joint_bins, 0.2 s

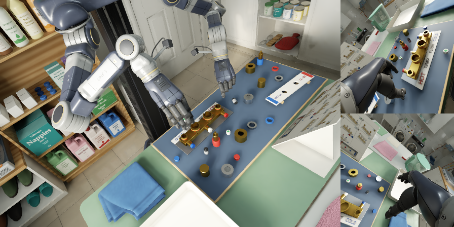R joints 42 68 -66 112 44 -99 51, 493 -153 301, 0 0 -100, 100 0 0, 96, tips 15 -12 123, 21 106 124, 4 106 125, -13 107 122, -28 104 102. L joints 75 51 -105 115 44 -58 7, 410 148 122, 0 1 -100, -79 62 0, 34, tips 15 -11 125, 15 -77 126, 6 -43 75, -10 -41 66, -22 -39 59. Torso joints 707. Base. Camera 894 -388 780, -62 33 -71, 64 74 -22

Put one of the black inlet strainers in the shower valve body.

128 128 128 128 128 128 128 255 128 128 128 128 128 128 128 128 128 128 128 128 128 128 128 130 157 122 112 198 153 30 60 128 124 128 128 131 128 128 128 128 128 128 128 128 128 128 128 128 128 128
